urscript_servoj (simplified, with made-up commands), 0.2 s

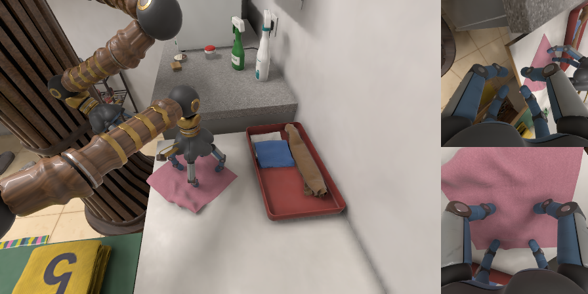R joints 36 71 -102 109 68 -85 -28, 586 -67 838, 0 1 -100, -25 97 1, 111, tips 0 -66 179, 66 0 179, 0 65 179, -66 -1 179. L joints -21 88 -131 138 50 -108 37, 326 -49 877, 66 6 -74, 47 75 47, 45, tips 0 32 179, 32 0 179, 0 -32 179, -33 0 179. Torso joints 345. Base. Camera 834 -444 1419, -26 62 -74, 94 33 -5
right: servoj([0.6289, 1.2444, -1.7788, 1.9046, 1.1875, -1.4837, -0.4953])
right: rq_move(110)
right: set_thumb([0.000, -0.066, 0.179])
right: set_index([0.066, 0.000, 0.179])
right: set_middle([0.000, 0.065, 0.179])
right: set_ring([-0.066, -0.001, 0.179])
left: servoj([-0.3623, 1.5279, -2.2821, 2.4063, 0.8732, -1.8802, 0.6435])
left: rq_move(196)
left: set_thumb([0.000, 0.032, 0.179])
left: set_index([0.032, 0.000, 0.179])
left: set_middle([0.000, -0.032, 0.179])
left: set_ring([-0.033, 0.000, 0.179])
set_torso([0.345])
set_base([0.000, 0.000, 0.0000])

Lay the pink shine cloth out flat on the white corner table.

right: servoj([0.6316, 1.2315, -1.7719, 1.9043, 1.1744, -1.5019, -0.3689])
right: set_middle([-0.001, 0.065, 0.180])
right: set_ring([-0.066, -0.001, 0.180])
left: servoj([-0.3617, 1.5290, -2.2809, 2.4075, 0.8742, -1.8807, 0.6433])
left: set_ring([-0.032, 0.000, 0.179])
set_base([0.000, 0.000, -0.0004])
